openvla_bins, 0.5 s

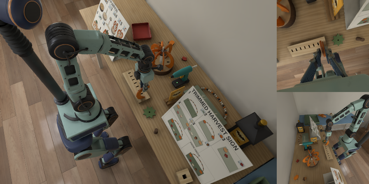R 30 -27 1060, 0 49 87, 45 78 -44, 18. Base. Camera 1061, 0 -49 -87

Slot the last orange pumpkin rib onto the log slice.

128 128 128 128 128 128 0 128 128 128
